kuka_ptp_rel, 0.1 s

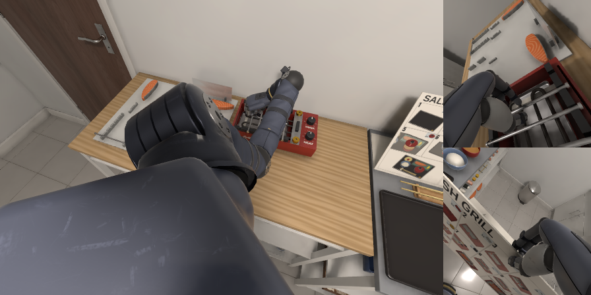R joints -4 124 7 125 93 -68 85, 417 -375 384, -16 14 -98, 73 -65 -21, 0, tips 15 39 125, 22 54 125, 5 50 126, -12 46 121, -27 50 109. L joints 28 11 42 76 -50 -110 94, 371 579 81, 0 0 -100, 87 -50 0, 5, tips 15 -32 125, 15 -61 126, 7 -44 70, -10 -40 63, -21 -39 57. Torso joints 846. Base. Head 73 56. Camera 72 67 696, 17 53 -83, 95 -30 0

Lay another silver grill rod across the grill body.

L: PTP_REL {A1 0.03, A2 0.00, A3 -0.03, A4 0.04, A5 -0.02, A6 -0.06, A7 -0.04}
L: SET_middle({middle_x 0.0, middle_y 0.2, middle_z 1.1})
